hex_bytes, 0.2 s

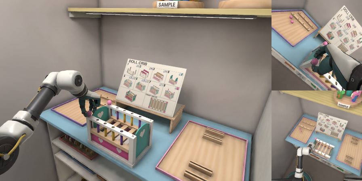R -208 421 696, 0 100 0, 40 0 92, 30, tips 15 25 124, 24 70 126, 6 69 125, -10 40 65, -22 39 59. Base. Camera 601, 1 40 92, 100 -3 0

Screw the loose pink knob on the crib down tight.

8038068057F57F92EAB1E800800800800800800800800800800800800800800800800800800
